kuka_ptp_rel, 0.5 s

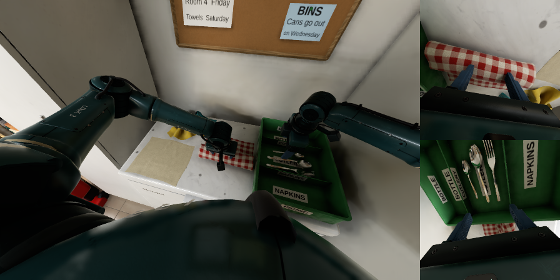R joints 77 35 -85 96 68 -83 -29, 517 -141 157, 21 -1 -98, -98 -2 -21, 83. L joints 81 27 -111 101 -125 65 -92, 473 88 64, 34 1 -94, -2 100 0, 70. Torso joints 507. Base. Camera 103 24 582, 62 20 -75, 31 -95 0

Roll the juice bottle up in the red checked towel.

R: PTP_REL {A1 0.00, A2 0.02, A3 0.00, A4 0.05, A5 -0.01, A6 -0.01, A7 0.03}
L: PTP_REL {A1 0.51, A2 -0.74, A3 0.69, A4 -3.48, A5 2.18, A6 -0.98, A7 -3.19}
